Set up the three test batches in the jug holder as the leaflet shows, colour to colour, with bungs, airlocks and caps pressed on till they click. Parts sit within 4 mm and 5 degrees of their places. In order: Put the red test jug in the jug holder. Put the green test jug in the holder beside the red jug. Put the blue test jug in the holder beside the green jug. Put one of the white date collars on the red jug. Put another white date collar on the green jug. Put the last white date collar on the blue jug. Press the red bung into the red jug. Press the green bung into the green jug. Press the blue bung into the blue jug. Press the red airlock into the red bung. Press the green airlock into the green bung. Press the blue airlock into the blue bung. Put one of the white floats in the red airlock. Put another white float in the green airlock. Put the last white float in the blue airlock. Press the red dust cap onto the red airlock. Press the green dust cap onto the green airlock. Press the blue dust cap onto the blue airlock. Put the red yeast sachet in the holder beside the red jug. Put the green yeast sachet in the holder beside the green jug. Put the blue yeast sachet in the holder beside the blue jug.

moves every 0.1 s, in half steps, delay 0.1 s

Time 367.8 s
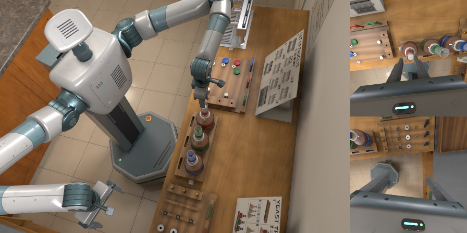C563 R407744281500600500448500415128e325655283 L500770404500600500472500404039e524691483

L516526614e478524619
L516552620
L513578614
L509596605
L508608595
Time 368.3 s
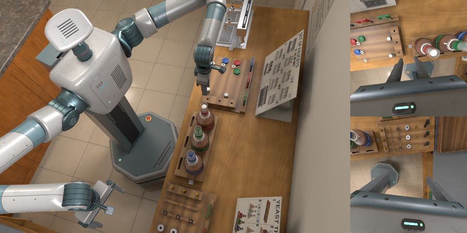C563 R407743281500600500448500415128e324655283 L503778425500600500472500404039e519696506

L506614590e469564585
L505616589e467558579
L503614590e462556578
L505612592e457550572
L506606590
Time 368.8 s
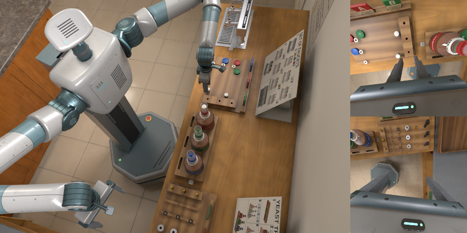C563 R407743281500600500448500415128e325655283 L504800443500600500472500404039e513709523

L506596579
L503584562
L502564541
L500546523
L500528511
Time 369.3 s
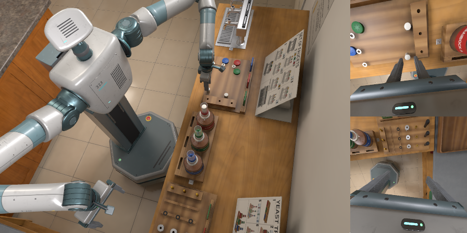C563 R407743281500600500448500415128e325655283 L506818456500600500472500404039e506716533

hold
hold
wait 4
L499498499
hold
hold
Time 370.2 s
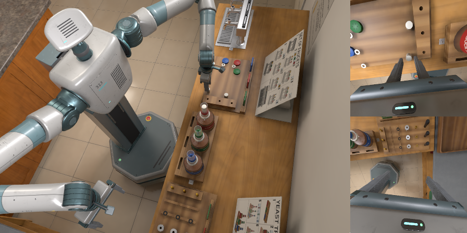C563 R407743281500600500448500415128e325655283 L506821456500600500472500404039e506718534

L499498499
hold
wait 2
L499508501
L497518503
L497526503
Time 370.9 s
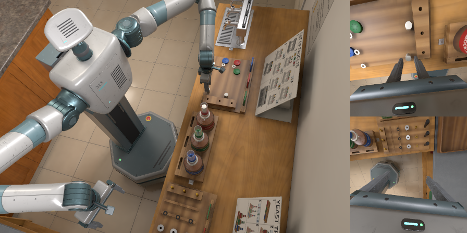C563 R407743281500600500448500415128e325655283 L506821456500600500472500404039e506718533

L499528501
L499524501
L499518501
hold
hold
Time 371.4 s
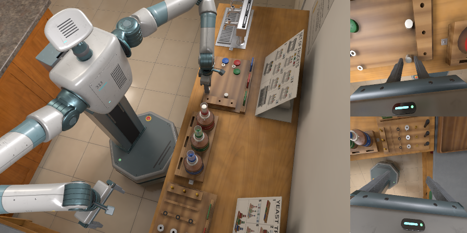C563 R407743281500600500448500415128e325655283 L506826456500600500472500404039e507720532

hold
L497500500500500500461
hold
hold
hold
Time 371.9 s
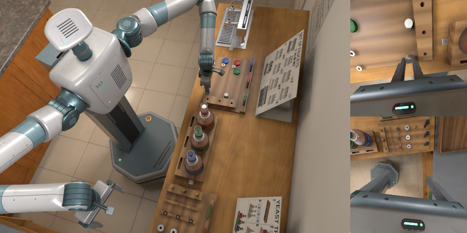C563 R407743281500600500448500415128e325655283 L506826456500600500472500404022e507720532

L499496501
L499484501
L500470500
L499450496e499474507
L494432489
L490414473
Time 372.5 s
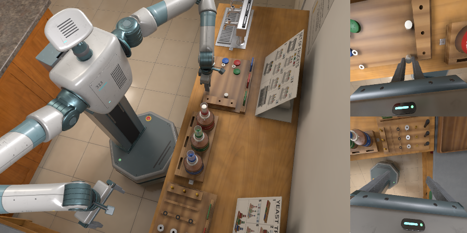C563 R407743281500600500448500415128e325655283 L506822456500600500472500404022e506719533

L486400458
L481390439
L478386428
L477386421e542448432
L475388417e543442422
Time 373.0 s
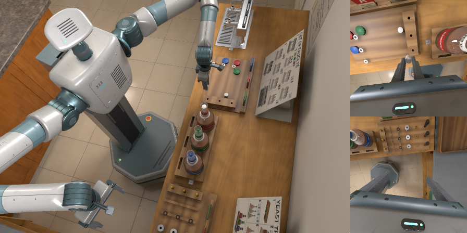C563 R407743281500600500448500415128e325655283 L503802445500600500472500404022e510712528

L474390415e542440412
L473390414e539436406
L473392411e535430402
L474394410
L475396405
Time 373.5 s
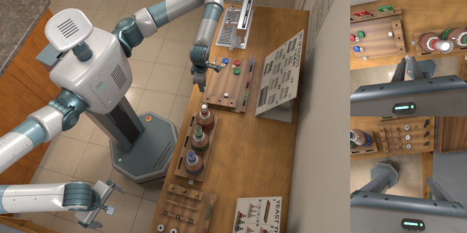C563 R407743281500600500448500415128e325655283 L498780428500600500472500404022e518700511

L474400401
L475408394
L478418388e511440378
L479432381e506446374
L482444373e502454370
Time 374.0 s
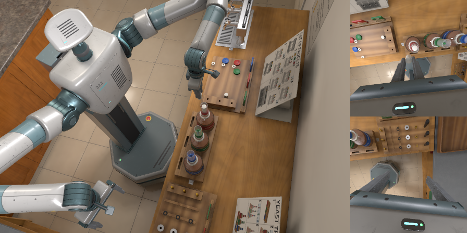C563 R407744281500600500448500415128e325655283 L494762407500600501472501404022e522687489

L482462367e498468363
L484476366e494478364
L486492371
L488506384
L490520408
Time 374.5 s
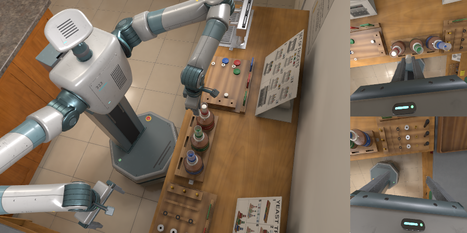C563 R407744281500600500448500415128e325655283 L492756381500600501472501404022e521680462

L491528435
L497532463
L498530484
L499524496
L499516501
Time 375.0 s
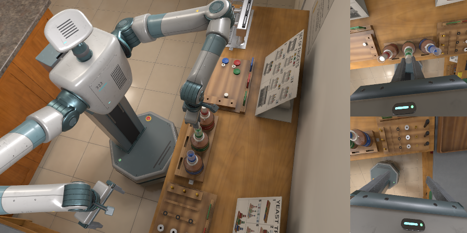C563 R407744281500600500448500415128e325655283 L491761370500600501472501404022e520683449

hold
hold
hold
L500500503
hold
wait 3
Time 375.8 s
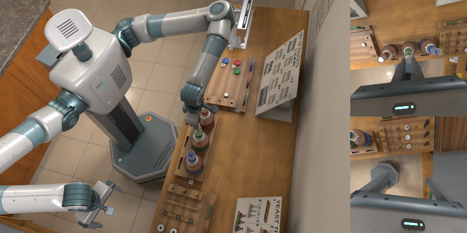C563 R407744281500600500448500415128e325655283 L491763370500600500472500404022e521684449

L499498504
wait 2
L500508506
L500520506
L499534504
L499540504
L499542504
L499540504e504520496
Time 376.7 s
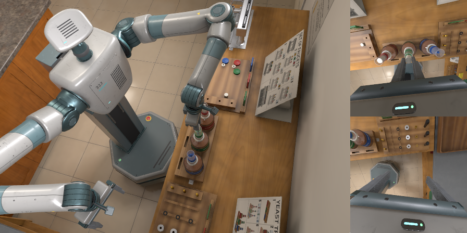C563 R407744281500600500448500415128e325655283 L491767370500600500472500404022e521687449

L499530504
L499520501
hold
hold
hold
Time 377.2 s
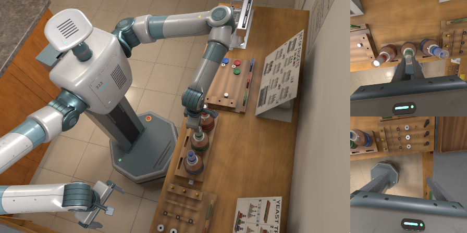C563 R407744281500600500448500415128e325655283 L490773370500600500472500404022e522690448

L500500503
hold
hold
L500498503500500500510
L500498503500500500509
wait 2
